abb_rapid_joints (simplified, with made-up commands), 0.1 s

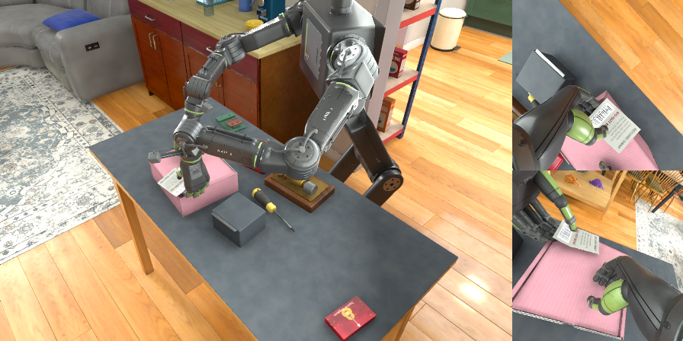R joints 69 4 -80 73 55 -69 56, 511 104 99, -28 10 -96, 93 29 -24, 30, tips 15 24 125, 21 69 125, 4 69 125, -12 70 122, -27 72 109. L joints 55 43 -53 81 69 -90 143, 555 253 108, 30 -64 -70, 30 -64 71, 27, tips 15 -24 124, 21 -68 125, 4 -64 124, -12 -70 122, -27 -72 109. Torso joints 464. Base. Camera 481 1151 898, -13 -75 -65, -98 18 -1
T_ROB_R: MoveAbsJ [68.9,4.3,-80.4,72.8,54.8,-69.3,55.8], v10, fine, tool0;
T_ROB_R: g_MoveTo 30.2;
T_ROB_R: Set_thumb [14.9,24.1,124.6];
T_ROB_R: Set_index [21.1,69.4,124.9];
T_ROB_R: Set_middle [3.8,69.2,125.2];
T_ROB_R: Set_ring [-12.5,70.3,121.7];
T_ROB_R: Set_little [-27.2,72.3,109.2];
T_ROB_L: MoveAbsJ [55.5,43.1,-53.1,80.6,68.8,-90.1,143.5], v10, fine, tool0;
T_ROB_L: g_MoveTo 27.2;
T_ROB_L: Set_thumb [15.4,-24.1,124.1];
T_ROB_L: Set_index [20.9,-68.4,125.4];
T_ROB_L: Set_middle [3.8,-64.3,124.1];
T_ROB_L: Set_ring [-12.2,-70.0,122.0];
T_ROB_L: Set_little [-27.5,-72.0,109.3];
Set_torso [464.2];
Set_base [0.0,0.0,0.0];

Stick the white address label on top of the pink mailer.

T_ROB_R: MoveAbsJ [68.9,4.3,-80.3,72.7,55.2,-69.6,55.6], v30, fine, tool0;
T_ROB_R: g_MoveTo 33.1;
T_ROB_R: Set_thumb [14.9,24.2,124.6];
T_ROB_R: Set_index [20.4,69.2,125.4];
T_ROB_R: Set_middle [4.1,75.0,126.9];
T_ROB_R: Set_ring [-13.3,71.6,122.1];
T_ROB_R: Set_little [-27.4,72.8,109.6];
T_ROB_L: MoveAbsJ [55.2,43.1,-52.9,80.6,69.0,-89.6,143.5], v50, fine, tool0;
T_ROB_L: g_MoveTo 34.3;
T_ROB_L: Set_thumb [15.4,-24.7,124.0];
T_ROB_L: Set_index [20.7,-68.8,125.2];
T_ROB_L: Set_middle [3.8,-78.3,127.1];
T_ROB_L: Set_ring [-12.2,-70.2,122.0];
T_ROB_L: Set_little [-27.0,-71.5,108.9];
Set_base [0.1,0.0,0.0];
